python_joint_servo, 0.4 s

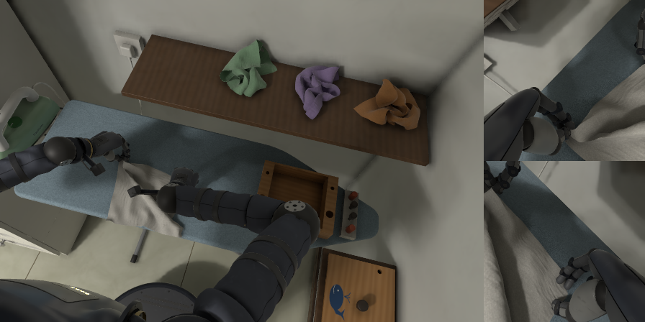R joints 62 26 -108 101 17 -65 95, 472 -45 894, -1 0 -100, 99 14 -1, 21, tips 14 28 125, 24 65 125, 6 64 125, -10 40 66, -21 39 59. L joints 24 41 -50 100 30 -46 30, 522 157 918, 5 -11 -99, -93 37 -9, 0, tips 13 -47 121, 23 -52 125, 7 -54 125, -10 -43 56, -22 -42 51. Torso joints 868. Base. Camera 120 -253 1833, 47 5 -88, 22 -97 7
right.servo_j([1.081, 0.459, -1.887, 1.764, 0.299, -1.133, 1.650])
right.gripper.move(0.021)
right.move_thumb(0.014, 0.028, 0.125)
right.move_index(0.024, 0.065, 0.125)
right.move_middle(0.006, 0.064, 0.125)
right.move_ring(-0.010, 0.040, 0.066)
right.move_little(-0.021, 0.039, 0.059)
left.servo_j([0.425, 0.720, -0.874, 1.746, 0.522, -0.796, 0.518])
left.gripper.move(0.000)
left.move_thumb(0.013, -0.047, 0.121)
left.move_index(0.023, -0.052, 0.125)
left.move_middle(0.007, -0.054, 0.125)
left.move_ring(-0.010, -0.043, 0.056)
left.move_little(-0.022, -0.042, 0.051)
torso.move(0.868)
base.move(0.000, 0.000, 0.000)

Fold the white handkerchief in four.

right.servo_j([1.076, 0.458, -1.890, 1.757, 0.297, -1.127, 1.651])
right.gripper.move(0.009)
right.move_thumb(0.015, 0.034, 0.124)
right.move_index(0.024, 0.059, 0.125)
right.move_middle(0.006, 0.057, 0.125)
left.servo_j([0.426, 0.721, -0.875, 1.746, 0.524, -0.796, 0.516])
left.move_thumb(0.021, -0.080, 0.100)
left.move_index(0.019, -0.034, 0.115)
left.move_middle(0.004, -0.033, 0.113)
